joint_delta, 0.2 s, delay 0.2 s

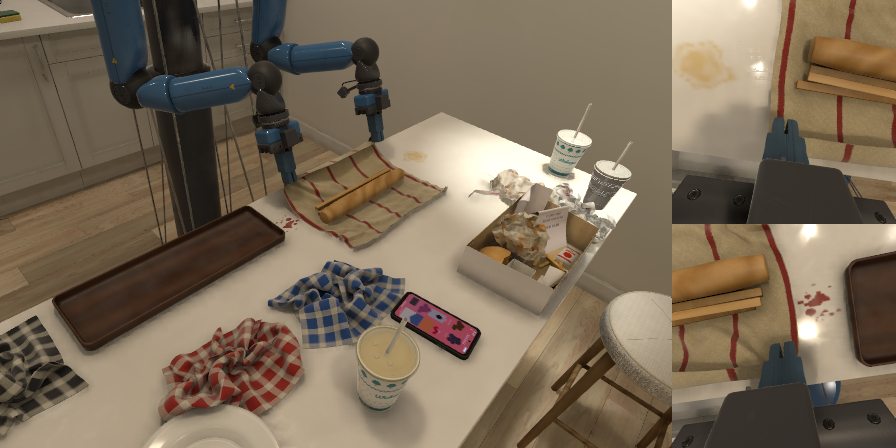R joints -32 -8 117 -11 -90 31, 416 -56 998, 37 0 -93, -1 -100 -1, 3. L joints 13 -14 122 6 -87 -13, 421 273 998, 38 -1 -93, -1 -100 1, 2. Torso joints 838. Base. Camera 1043 -650 1560, -49 61 -63, 73 67 9

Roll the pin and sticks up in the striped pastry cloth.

R500501505495495497501 L500502504499495501502 B500500500
